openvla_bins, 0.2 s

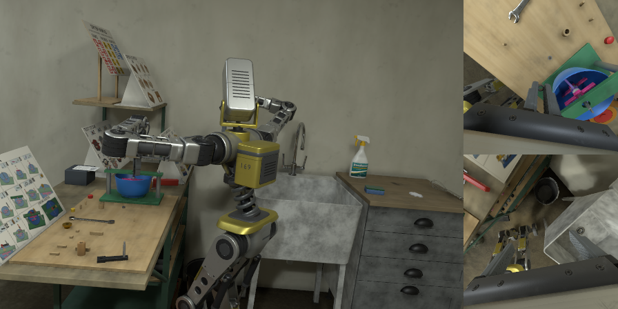R -7 -108 1934, -9 98 20, 56 -12 82, 110. L -396 73 1509, -9 98 19, -55 -21 81, 12. Base. Camera 580, 9 -98 -20

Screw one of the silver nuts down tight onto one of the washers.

128 128 128 128 128 128 255 151 119 162 128 128 128 0 128 128 128
